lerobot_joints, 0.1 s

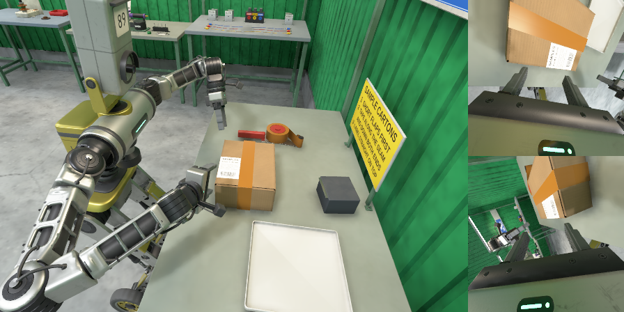R joints 55 78 -48 128 129 -46 46, 364 -130 208, 19 89 -42, -9 -41 -91, 70. L joints 93 62 -65 130 104 -83 76, 355 144 221, 23 -40 -89, 2 -91 42, 70. Torso joints 310. Base. Camera 495 -676 753, -9 77 -63, 99 13 2
{"right_j1.pos": 54.6, "right_j2.pos": 78.2, "right_j3.pos": -48.5, "right_j4.pos": 128.4, "right_j5.pos": 128.8, "right_j6.pos": -45.6, "right_j7.pos": 45.7, "right_grip.pos": 64, "left_j1.pos": 93.3, "left_j2.pos": 62.0, "left_j3.pos": -65.0, "left_j4.pos": 129.9, "left_j5.pos": 104.4, "left_j6.pos": -83.0, "left_j7.pos": 75.5, "left_grip.pos": 64, "t1.pos": 309.8, "forward.pos": 0.0, "left.pos": 0.0, "turn_left.pos": 0.0}

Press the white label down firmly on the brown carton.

{"right_j1.pos": 54.6, "right_j2.pos": 78.2, "right_j3.pos": -48.5, "right_j4.pos": 128.4, "right_j5.pos": 128.7, "right_j6.pos": -45.6, "right_j7.pos": 45.8, "right_grip.pos": 64, "left_j1.pos": 93.4, "left_j2.pos": 65.1, "left_j3.pos": -63.6, "left_j4.pos": 130.0, "left_j5.pos": 106.9, "left_j6.pos": -84.2, "left_j7.pos": 72.6, "left_grip.pos": 64, "t1.pos": 309.8, "forward.pos": -0.1, "left.pos": 0.0, "turn_left.pos": 0.0}
